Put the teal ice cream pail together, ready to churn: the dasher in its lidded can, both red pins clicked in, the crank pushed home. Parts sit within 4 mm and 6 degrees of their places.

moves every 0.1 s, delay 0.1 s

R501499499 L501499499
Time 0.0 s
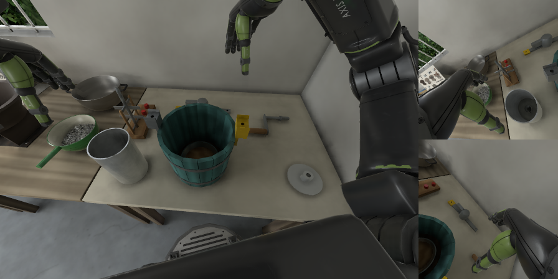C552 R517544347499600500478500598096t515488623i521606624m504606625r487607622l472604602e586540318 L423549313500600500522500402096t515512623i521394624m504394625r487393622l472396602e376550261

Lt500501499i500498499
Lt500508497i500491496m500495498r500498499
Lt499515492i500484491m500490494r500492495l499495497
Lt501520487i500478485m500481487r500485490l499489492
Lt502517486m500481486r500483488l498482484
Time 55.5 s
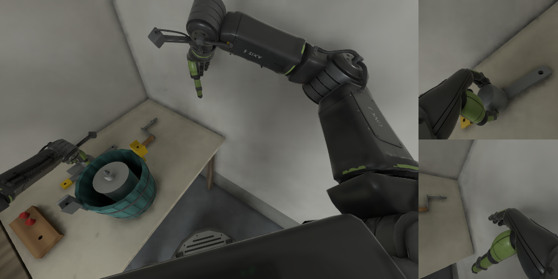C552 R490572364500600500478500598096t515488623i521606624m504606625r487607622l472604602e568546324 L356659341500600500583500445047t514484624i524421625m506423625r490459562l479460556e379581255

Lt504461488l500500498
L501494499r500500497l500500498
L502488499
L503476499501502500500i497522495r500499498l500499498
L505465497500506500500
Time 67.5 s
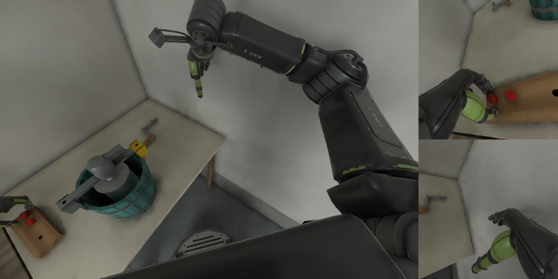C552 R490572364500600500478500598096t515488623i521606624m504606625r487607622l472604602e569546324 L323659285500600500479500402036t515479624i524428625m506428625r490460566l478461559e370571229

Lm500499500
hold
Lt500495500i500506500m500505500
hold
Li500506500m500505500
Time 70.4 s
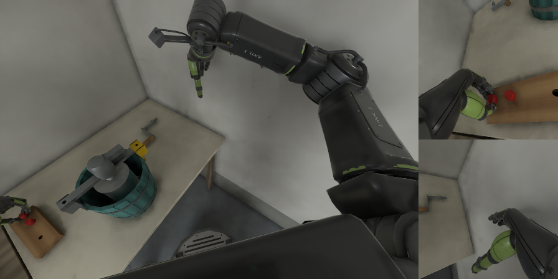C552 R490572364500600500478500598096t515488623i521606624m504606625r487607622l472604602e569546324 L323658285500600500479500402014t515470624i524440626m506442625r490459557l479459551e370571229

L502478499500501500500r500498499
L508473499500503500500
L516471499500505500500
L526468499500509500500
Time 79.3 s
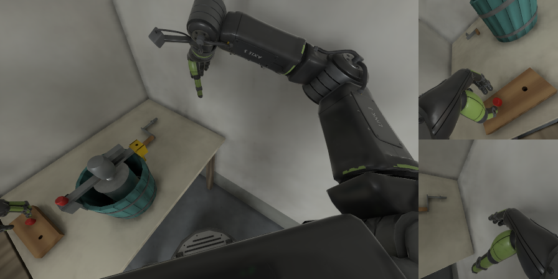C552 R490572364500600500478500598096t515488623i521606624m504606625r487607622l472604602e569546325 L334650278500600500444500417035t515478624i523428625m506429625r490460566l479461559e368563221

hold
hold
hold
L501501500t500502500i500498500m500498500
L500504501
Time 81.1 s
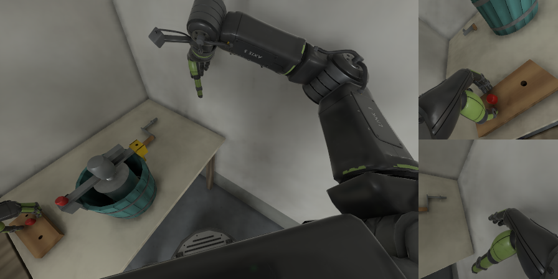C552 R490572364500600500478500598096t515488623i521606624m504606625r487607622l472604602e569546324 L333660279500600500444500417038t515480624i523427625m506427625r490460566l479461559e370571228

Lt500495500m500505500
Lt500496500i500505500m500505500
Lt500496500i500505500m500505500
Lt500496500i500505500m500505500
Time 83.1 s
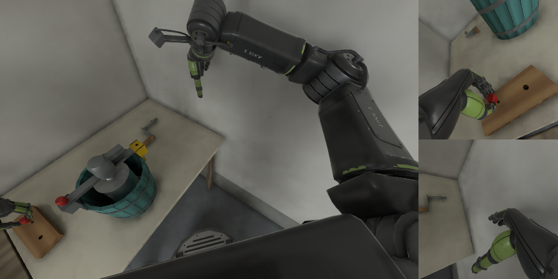C552 R490572364500600500478500598096t515488623i521606624m504606625r487607622l472604602e569546324 L334652280500600500443500418014t515469624i523439626m507441625r491460558l479460553e369565224

L525469511500507500500t501485496m499506497r499499499
L533468516500509499500r499499499
L537467519500511499500t502485495i498509497
L538467520499512500500t502484495i498510497m500506497r500499499
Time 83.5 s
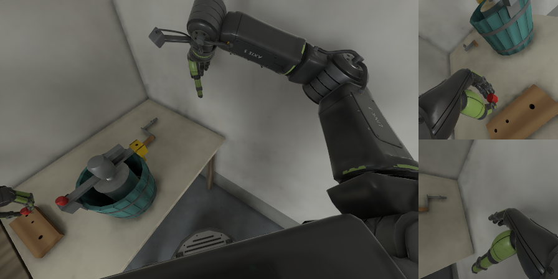C552 R490572364500600500478500598096t515488623i521606624m504606625r487607622l472604602e569546325 L345638286500600500434500425014t515469624i524439626m506441625r490459557l478459551e368558217

L538467519499511500500t502483495r500499499
L538467519500511499500
L539467519500512499500r500499499
L539467520500511499500
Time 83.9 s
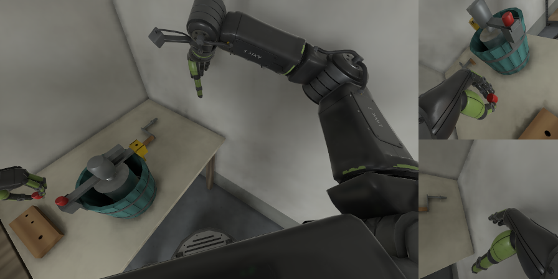C552 R490572364500600500478500598096t515488623i521606624m504606625r487607622l472604602e568546325 L361624294500600500422500438014t515469624i524439626m506441625r490458556l478459551e368555214

L538467520500511500500
L539467520500512500500e498497517
L539467520500512499500e498495521
L538467520500511499500e499496525
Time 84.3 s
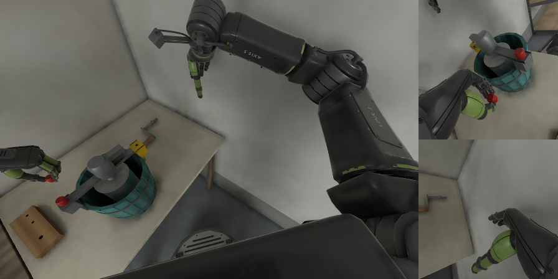C552 R490573364500600500478500598096t515488623i521606624m504606625r487607622l472604602e568547325 L378610303500600500412500453014t515469624i524439626m506441625r490457556l478459551e367555219

L539467520500511500500e499497528
L539467520500512500500e502495531
L538467520500512499500e504493533
L538469520500511499500e506490535
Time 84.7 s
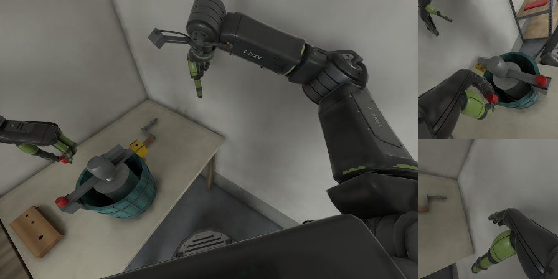C552 R490573364500600500478500598096t515488623i521606624m504606625r487607622l472604602e568547324 L395596312500600500405500469014t515468624i524439626m506441625r490457556l478459551e368553231

L540474521500512500500e508492538
L543479522501513500500e511494542
L546489523500513500500e514494542
L546498523500513500500
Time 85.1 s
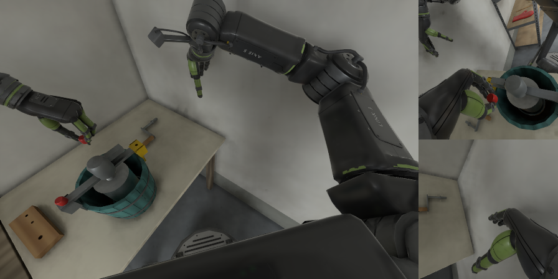C552 R490572364500600500478500598096t515488623i521606624m504606625r487607622l472604602e568546324 L413585321500600500401500487014t515468624i524439626m506441625r490457556l478459551e371549247

L543508522500513500500
L539516520501512499500
L530525515501509499500t503484495i498511496
L521530509501506500500
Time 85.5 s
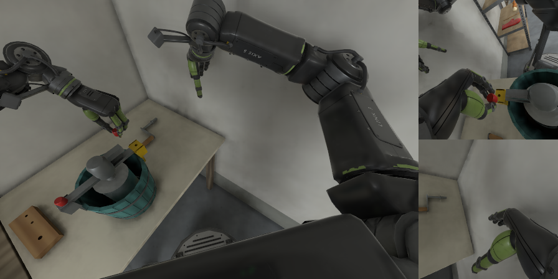C552 R490572363500600500478500598096t515488623i521606624m504606625r487607622l472604602e568546324 L431590330500600500400500506013t515468624i524439626m506441625r490457556l478459551e379549264

L512526504500503500500
L506516501500501500500
L502508500
hold
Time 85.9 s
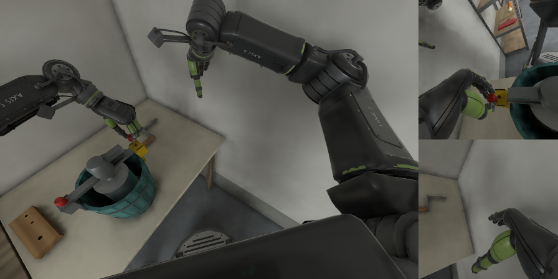C552 R490572363500600500478500598096t515488623i521606624m504606625r487607622l472604602e568546324 L435600333500600500401500511013t515469624i524439626m506441625r490457556l478459551e382553269

hold
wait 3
L501499498
hold
L501499498t502484495m500505498
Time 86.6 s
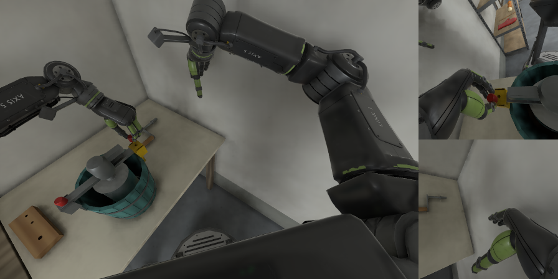C552 R490572363500600500478500598096t515488623i521606624m504606625r487607622l472604602e568546324 L435601333500600500401500510013t515469624i524439626m506441625r490457556l478459551e382553269

hold
hold
hold
L502499497
L504500496
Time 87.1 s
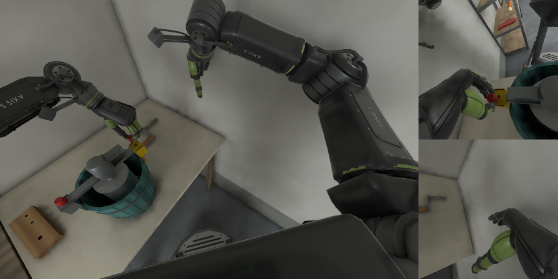C552 R490572363500600500478500598096t515488623i521606624m504606625r487607622l472604602e568546324 L435601333500600500401500510014t515469624i524439626m507441625r490457556l478459551e382554269

L504500496
L503501496
L503502496499500500500
L502503497
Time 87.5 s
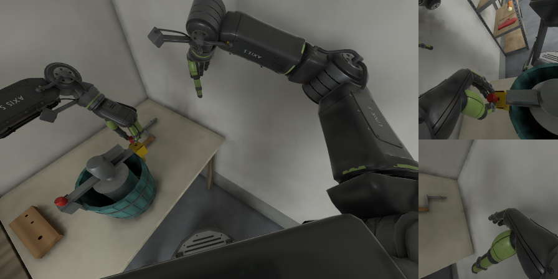C552 R490572363500600500478500598096t515488623i521606624m504606625r487607622l472604602e568546324 L436601331500600500401500510013t515469624i524439626m507441625r490457556l478459551e381554269

L502505498
L502507498
L501509497
L501510497
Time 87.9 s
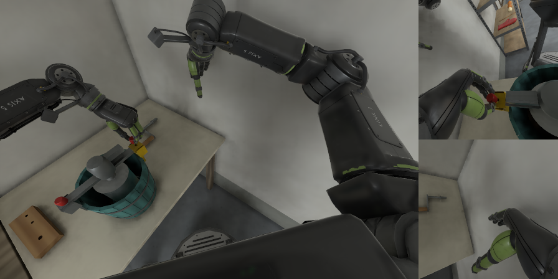C552 R490572364500600500478500598096t515488623i521606624m504606625r487607622l472604602e568546324 L437601331500600500401500510013t515469624i524440625m507441625r490457556l478459551e381554269

L501512498
L500514498t502483495i498509497m499507497
L499512499
L499512499
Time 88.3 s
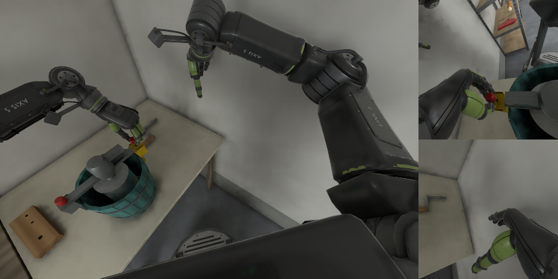C552 R489572364500600500478500598096t515488623i521606624m504606625r487607622l472604602e568546325 L437603331500600500401500510011t514467624i524440625m506442624r490457556l478459551e381555269

L500507499
L500506498t502489497i498510497m500506498
hold
L500506498
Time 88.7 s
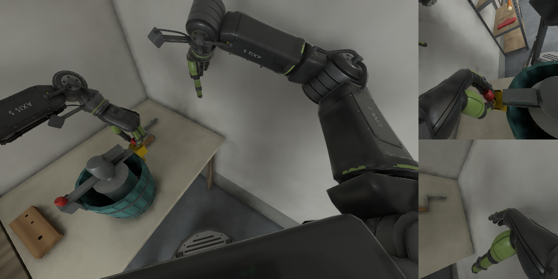C552 R490572364500600500478500598096t515488623i521606624m504606625r487607622l472604602e568546324 L437606331500600500401500510007t514464623i524440625m506443624r490457556l478459551e382556269

hold
hold
L500502498
L500498498500500500500
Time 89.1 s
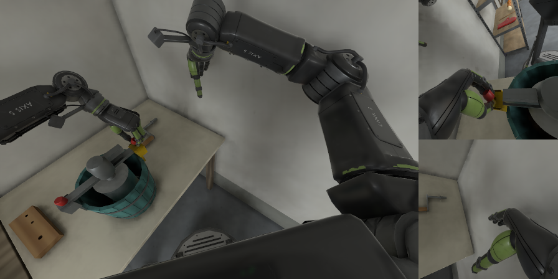C552 R490572364500600500478500598096t515488623i521606624m504606625r487607622l472604602e568546324 L437606332500600500401500510007t513464623i524440625m506444624r490457556l478459551e381556269

L500495498
L500494499t504487496m500504499
L501494499500500497500t503492498i498507498m500501500
L501496499499500494500
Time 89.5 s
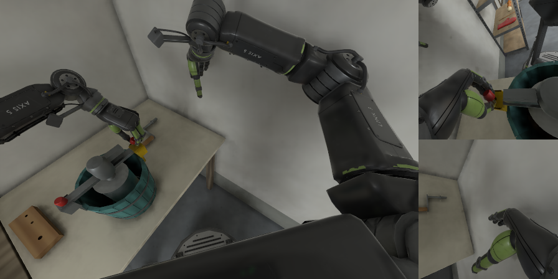C552 R490572363500600500478500598096t515488623i521606624m504606625r487607622l472604602e568546324 L437605331500600500401500510008t514465624i524440625m506445624r490457556l478459551e382555269

L499498499498499490500i499508497
L498498499497499486500i499508497
L499498499497500484500
L499499499497500483500
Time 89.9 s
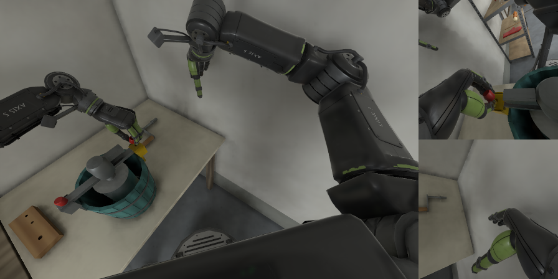C552 R490572363500600500478500598096t515488623i521606624m504606625r487607622l472604602e568546324 L437604331515599497402515509008t514466624i524440625m506444624r490457556l478459551e381558267

L499500499497500483500
L499500499497500485500
L500499499497500489500
L500499499498500492500
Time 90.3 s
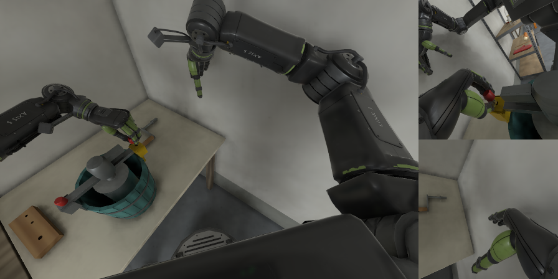C552 R490572363500600500478500598096t515488623i521606624m504606625r487607622l472604602e568546324 L437603331539592492409540508008t514466624i524440625m506444624r490457556l478459551e381565267

hold
hold
hold
L502499500
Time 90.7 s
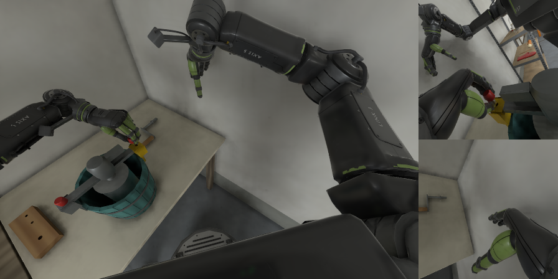C552 R490572363500600500478500598096t515488623i521606624m504606625r487607622l472604602e568546324 L437603331546588490412546507008t514466624i524440625m506444624r490457556l478459551e382567267

L502499501
L502499501
L502499501
L502500500
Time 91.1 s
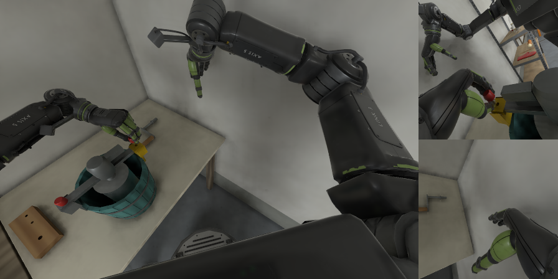C552 R490572363500600500478500598096t515488623i521606624m504606625r487607622l472604602e568546324 L437604331545589490412546507008t514466624i524440625m506444624r490457556l478459551e382567268

L502501499
hold
L501501499
L501501499
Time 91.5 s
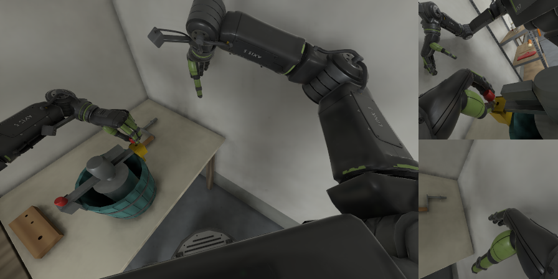C552 R490572363500600500478500598096t515488623i521606624m504606625r487607622l472604602e568546324 L437604332545589490412546507008t514466624i524440625m506444624r490457556l478459551e383567268

L501501499
L501501499
L501501499t501491497
L501501499
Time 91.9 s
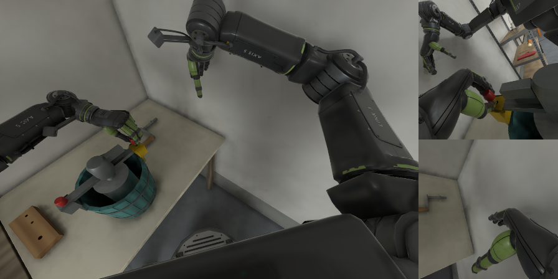C552 R490572363500600500478500598096t515488623i521606624m504606625r487607622l472604602e568546324 L437605332545589490412546507008t514466624i524440625m506444624r490457556l478459551e383567268

L501501499
L501501499
L502502499i498509497
Lt502490497i498510497m500503499
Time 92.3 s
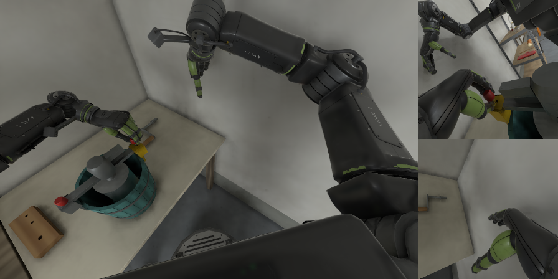C552 R490572363500600500478500598096t515488623i521606624m504606625r487607622l472604602e568546324 L437606332545589490412546508008t514465623i524440625m506444624r490457556l478459551e383568268

L501499499t502488496i498511496m500504498
hold
hold
hold
hold
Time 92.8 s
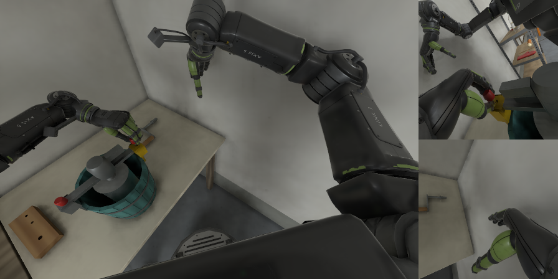C552 R490572363500600500478500598096t515488623i521606624m504606625r487607622l472604602e568546324 L437606332545589490412546507007t514465623i524440625m506445624r490457556l478459551e383568268

hold
L502498499t502493498i498508497m500501499
L502497499
L502497498m500501500
L503498498
